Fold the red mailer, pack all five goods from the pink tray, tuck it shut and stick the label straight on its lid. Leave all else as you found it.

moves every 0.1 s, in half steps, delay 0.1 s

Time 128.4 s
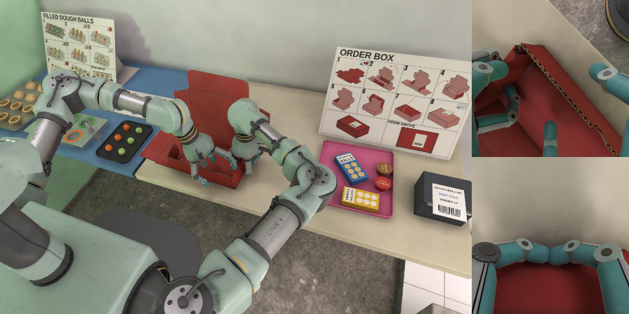C549 R494691407499600501417500444007t500490632i504503632m482510632e531638346 L470679396538592494439520423097t500555646i551471646m452473647e380606408

L493530501i478509501
L491534503i477509501
L491538503
Rt500502499 L493538504i475510500
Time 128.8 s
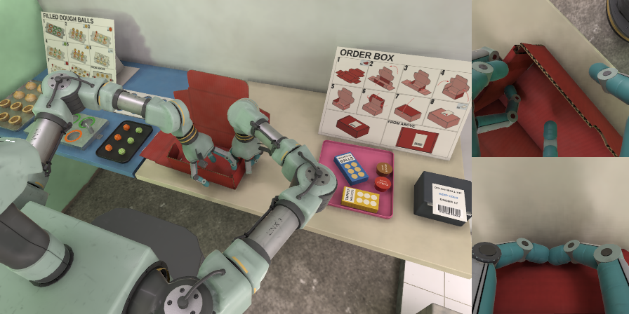C549 R494691407499600501417500444007t500490632i504503632m482510632e531638346 L470679396540592494439521423098t500555646i552470646m452473647e379607408

Li473511500
L496536501i472511500
Li470511500
Li469512499
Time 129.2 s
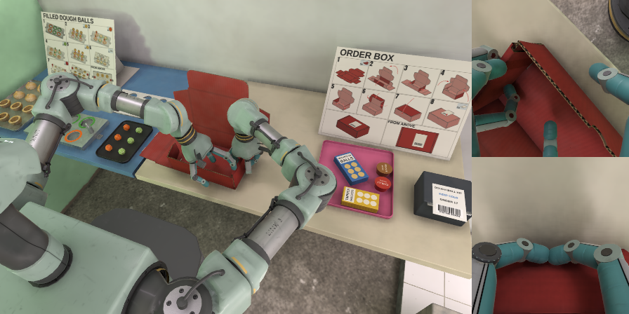C549 R494691407499600501417500444007t500490632i505503632m482510632e531638346 L470680396541591493439522423098t500555646i554471646m452473647e378608409

Li468512499
Li467512499
Li466513498
Li465513498
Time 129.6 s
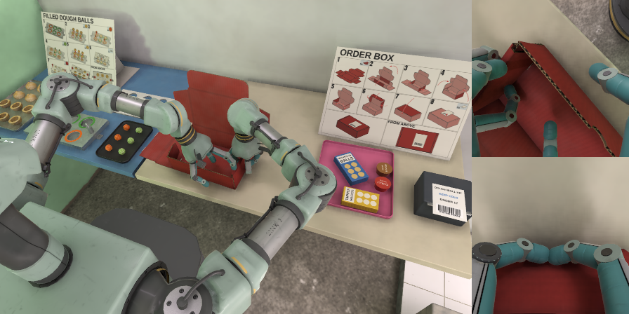C549 R494691407499600501417500444007t500490632i504503632m482510632e531638346 L470680396541591493439522423098t500555646i553471646m452473647e378609409

Li465513498
Li464514498
Li463514497
hold
Ri497500498m507496502 Li462515497
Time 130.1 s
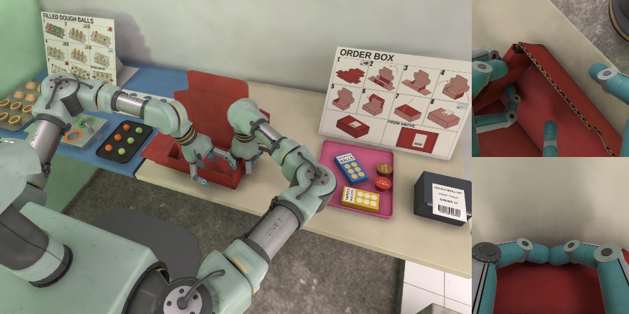C549 R494691407499600501417500444007t500490632i504503632m482510632e531638346 L470680396541591493439522424097t500555646i552471646m452473647e379609409

Rt500502499i497499498 Li461515496
Rt500503499
Ri496499498
hold
